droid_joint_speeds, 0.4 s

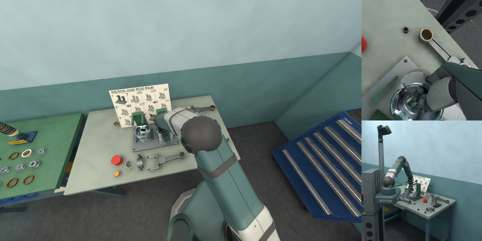R joints -75 49 89 36 -158, 243 563 105, 39 55 -74, -47 -58 -67, 0, tips 15 45 122, 21 52 126, 4 43 123. Torso joints 701. Base. Head 40 55. Camera -5 220 842, 44 37 -82, 64 -77 0

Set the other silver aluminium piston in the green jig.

[-0.04, -0.06, 0.36, -0.51, 0.06, 1.00, 0.000, 0.000, 0.000, -0.002, -0.003, -0.002, 0.000, 0.000, 0.000, 0.000, 0.000, 0.000, 0.000, 0.00, 0.00]
